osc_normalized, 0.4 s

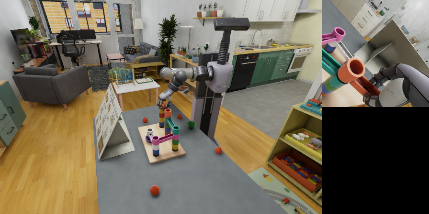R 426 -479 192, 0 0 -100, 21 -98 0, 17, tips 12 25 104, 20 54 105, 5 54 104, -9 37 47. Base. Camera 1197 -569 636, -87 7 -49, 9 100 0

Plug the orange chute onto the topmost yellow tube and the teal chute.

[0.002, 0.002, -0.063, 0.000, 0.000, 0.000, 0.96, 0.003, 0.016, -0.006, -0.003, -0.010, -0.003, 0.000, -0.006, -0.003, 0.000, 0.000, 0.000, 0.000, 0.000, 0.000]
